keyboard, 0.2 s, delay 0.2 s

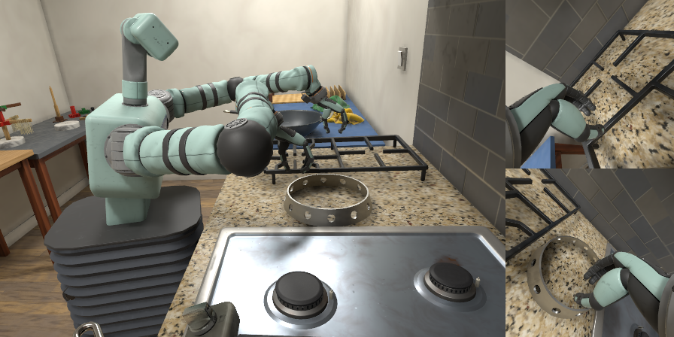R 83 330 788, 0 100 -1, 96 0 -26, 27, tips 13 20 104, 17 59 105, 4 60 105. L 251 337 1109, 0 100 0, -99 0 11, 27, tips 12 -20 104, 18 -60 105, 4 -60 105. Base. Camera 547, -3 38 92, 100 7 0

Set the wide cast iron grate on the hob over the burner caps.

R> d4 f2 w47 q3 L> f5
